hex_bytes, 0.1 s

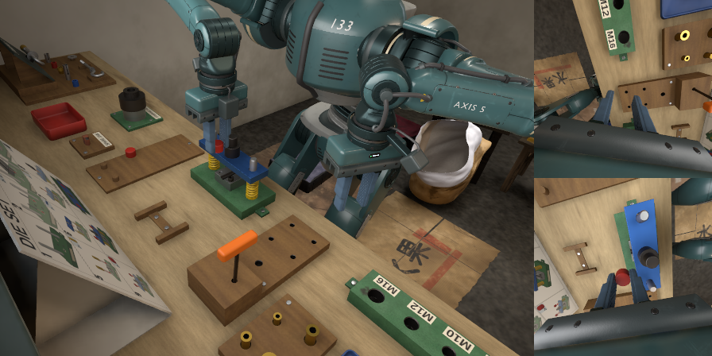R -69 420 651, 0 100 0, 73 0 68, 24. L 171 408 484, 0 100 1, -94 1 -33, 32. Base. Camera 573, 4 61 79, 100 -7 0

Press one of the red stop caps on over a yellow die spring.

762897823800800800FFF800800800800800800B47800800800
